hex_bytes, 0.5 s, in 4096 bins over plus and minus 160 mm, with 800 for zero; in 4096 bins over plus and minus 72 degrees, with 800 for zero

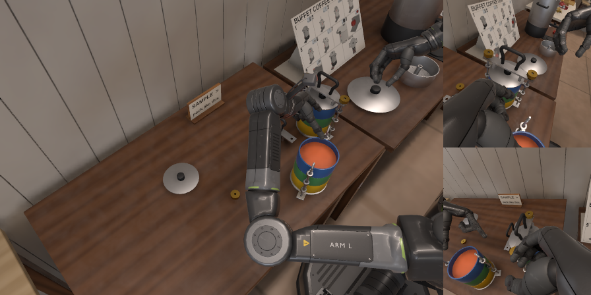R 440 613 675, -41 65 -63, -73 17 66, 20, tips 15 29 124, 21 65 125, 4 64 125, -12 65 121, -27 68 110. L 259 666 574, 71 67 -22, -14 -17 -98, 71, tips 15 12 123, 15 -104 124, 6 -44 74, -10 -40 67, -21 -39 61. Base. Camera 883, -1 81 59, 100 1 0

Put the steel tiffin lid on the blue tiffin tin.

7FD8007FD800800800C8C80080080080080080080080080080080080080080080065186872A87F7E17AD7C080171B80E8028C4816800800800800800800800800800800800800
